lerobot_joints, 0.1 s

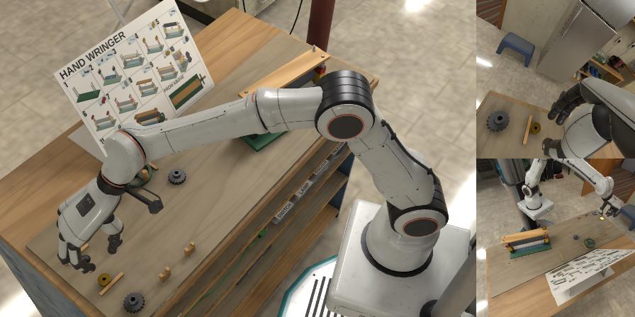R joints -17 28 86 21 47 -70, 687 296 97, -1 -1 -100, 59 81 -1, 37, tips 21 37 176, 34 95 178, 9 96 178, -14 57 94, -30 56 84. Torso joints 410. Camera 212 754 1172, 20 -59 -78, -94 -33 1
{"j1.pos": -17.4, "j2.pos": 28.3, "j3.pos": 85.9, "j4.pos": 21.0, "j5.pos": 46.5, "j6.pos": -69.6, "grip.pos": 27, "thumb_x.pos": 21.0, "thumb_y.pos": 37.3, "thumb_z.pos": 176.4, "index_x.pos": 34.2, "index_y.pos": 95.2, "index_z.pos": 178.0, "middle_x.pos": 9.1, "middle_y.pos": 95.9, "middle_z.pos": 177.8, "ring_x.pos": -13.8, "ring_y.pos": 57.0, "ring_z.pos": 93.6, "little_x.pos": -30.1, "little_y.pos": 55.8, "little_z.pos": 84.3, "t1.pos": 410.1}

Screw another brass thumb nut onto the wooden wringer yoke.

{"j1.pos": -17.8, "j2.pos": 31.6, "j3.pos": 81.9, "j4.pos": 22.6, "j5.pos": 49.7, "j6.pos": -75.8, "grip.pos": 27, "thumb_x.pos": 20.9, "thumb_y.pos": 37.9, "thumb_z.pos": 176.4, "index_x.pos": 34.2, "index_y.pos": 95.1, "index_z.pos": 178.0, "middle_x.pos": 9.1, "middle_y.pos": 95.9, "middle_z.pos": 177.8, "ring_x.pos": -13.8, "ring_y.pos": 56.9, "ring_z.pos": 93.7, "little_x.pos": -30.1, "little_y.pos": 55.6, "little_z.pos": 83.6, "t1.pos": 410.2}
